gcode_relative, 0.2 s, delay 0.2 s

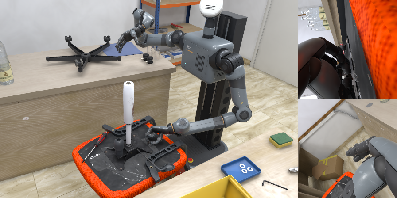R 513 -141 1109, 48 77 -42, 74 -62 -27, 96, tips 17 -13 122, 29 106 124, 6 107 125, -18 107 121. L 538 152 630, 83 21 -51, -34 92 -18, 0, tips 17 -34 107, 25 -55 108, 6 -44 71, -13 -40 64. Camera 1092 1025 1584, -45 -71 -54, -86 52 3

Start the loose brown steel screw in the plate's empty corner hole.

T2 G91 G1 X0.6 Y2.1 Z0.6 A-1.8 B2.0 C2.5 S0.1
